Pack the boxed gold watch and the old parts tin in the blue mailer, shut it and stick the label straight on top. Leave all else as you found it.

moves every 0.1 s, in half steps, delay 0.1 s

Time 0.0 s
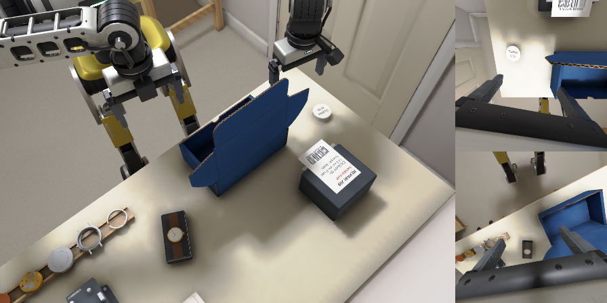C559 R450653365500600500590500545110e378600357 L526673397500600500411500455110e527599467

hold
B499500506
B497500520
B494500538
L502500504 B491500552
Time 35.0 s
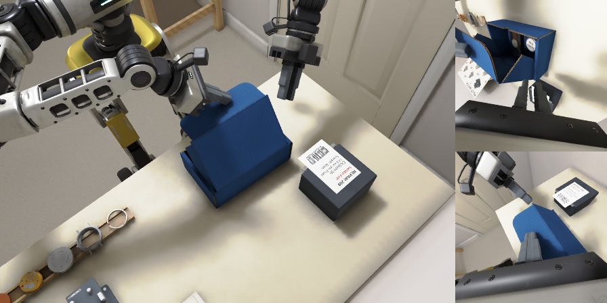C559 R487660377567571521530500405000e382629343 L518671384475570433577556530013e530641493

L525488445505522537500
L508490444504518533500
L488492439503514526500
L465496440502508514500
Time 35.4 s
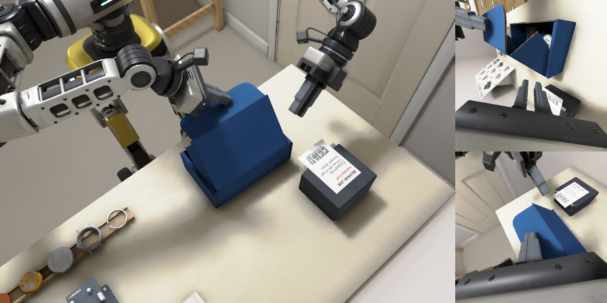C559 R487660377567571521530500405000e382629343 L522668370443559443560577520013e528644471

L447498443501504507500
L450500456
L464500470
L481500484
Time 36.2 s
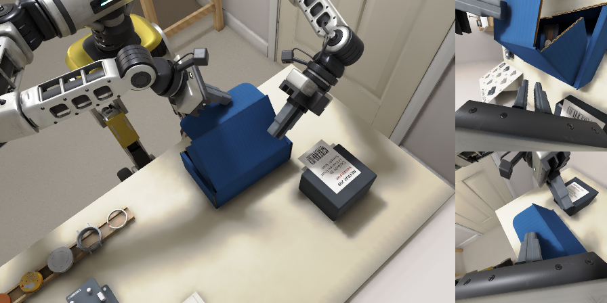C559 R487660377567571521530500405000e382629343 L510668358438557445557580519013e524645456

L487514503495502497500
L480522504493502495500
R500502500 L478526505492502494500
R500506500502506499500 L482524507492502494500
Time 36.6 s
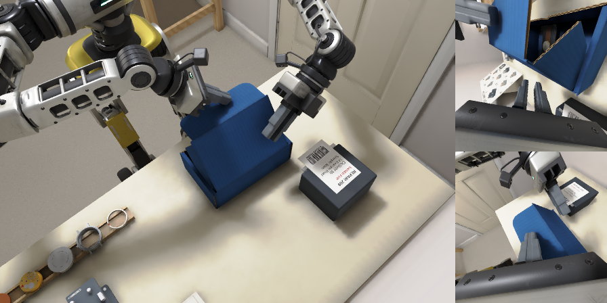C559 R487660377567571521530500405000e382629343 L507671358439556444560579515013e525647459

R500512500500512497500 L486520509493502495500
R498518501502516496500 L492512506493502495500
R498524501500520494500 L495508507493500495500
R502526499502520493500 L495510507493500495500e505500519
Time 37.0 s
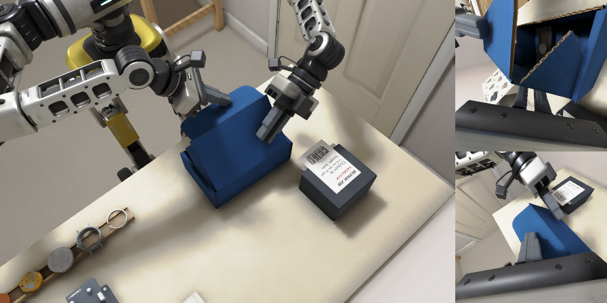C559 R487662377570569517523500403000e381629343 L505674360441556442563577510013e526649463

R502526496502518493500 L495510507492502494500
R503526495501516492500 L494510505492502494500
R503526495501516492500e499512498 L494510505493500495500
R505524491501516492500 L494512505495500494500
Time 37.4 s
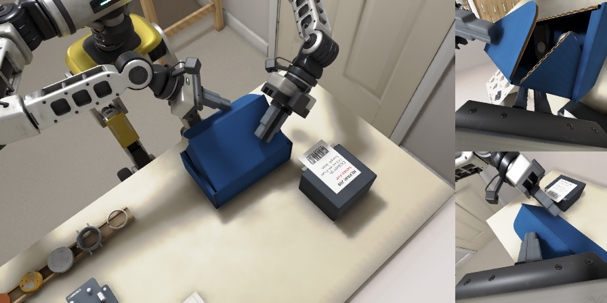C559 R487668377576564507509500400000e380631342 L504675361444553437567574504013e527650467

R507522489499514493500 L495512507495502494500
R507522489499514493500 L495514507495502494500
R507520489501516492500 L495514507493502495500
R508518488501516492500 L495514507493502495500
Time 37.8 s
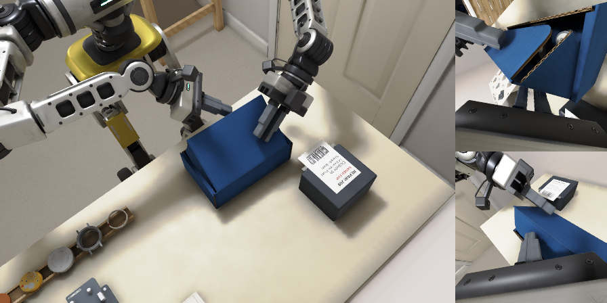C559 R487672377580559499499500400000e380635342 L503676362447552433570571499013e528651470

R508516488499516493500 L494514505495502494500
R508516488499516493500 L494516505495502494500
R508516491499514493500 L494518508495502494500
R506516495499510496500e510516502 L494518508494502492500
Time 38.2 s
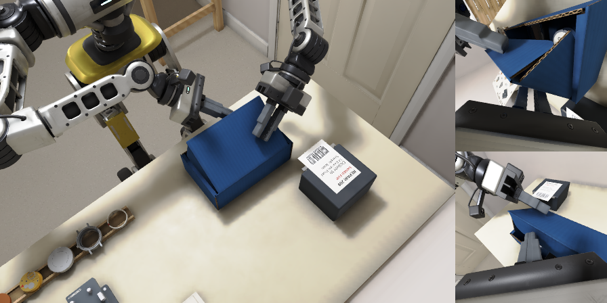C559 R488675376583555491489500401000e381641342 L503676362449549429574567494013e528653473

R505518496500506497500e507512502 L494520508491502492500
R502520499500504497500 L494520508489502491500
R500522500 L494522508489502491500
R502520499 L494520508492502491500
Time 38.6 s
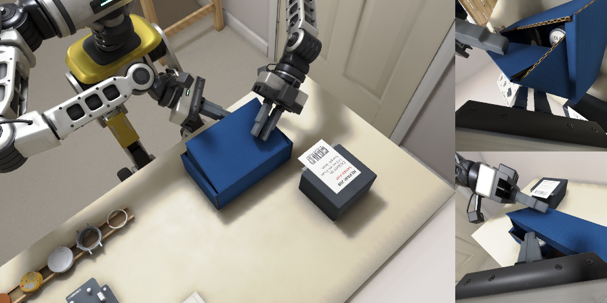C559 R487678377584553488486500401000e382644342 L502678363453545424579561487013e528655476

R503518500 L494520508494502492500
R502514499 L494518505495502494500
R503510497 L495518504499502496500
L497516503502502499500
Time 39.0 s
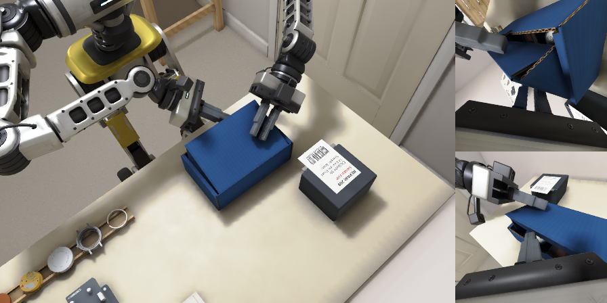C559 R487682378584553488486500401000e382647342 L502679364456542421582555483013e528657479

L497514503
hold
hold
R500494500
R493488504498498501500
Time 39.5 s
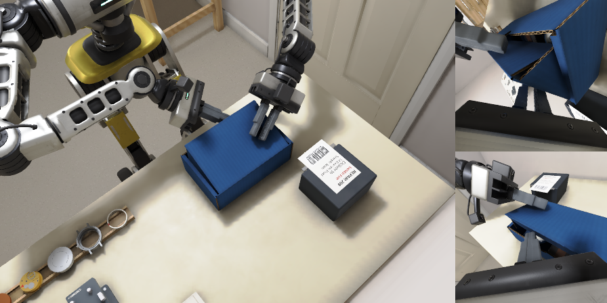C559 R487682378584553488486500401000e382648343 L502679364456541420582554482013e528657480

R488476505498492504500
R484468500498484507500
R488464495499470511500e468430496 Le499504498
R494468484499462517500e472418500
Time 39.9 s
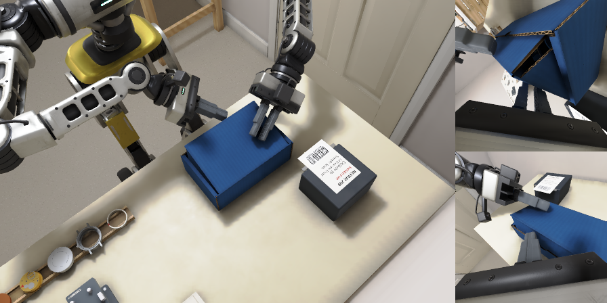C559 R484678379583556493492499400000e379643342 L502679364455541421582554482013e528657480

R504480473499462517500
R510496468502466514500
R511516473502476509500
R509534482500484506500 L498506501
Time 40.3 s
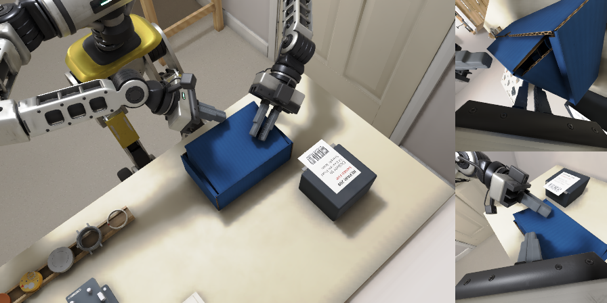C559 R484674374575565514519499402000e376629342 L502679364455541421582554482013e528658480

R505544493 L498494501
R502546499 L500476500502502496500
R498540501e504514499 L508464501500504484500
R498530501e506506500 L517466501502506472500
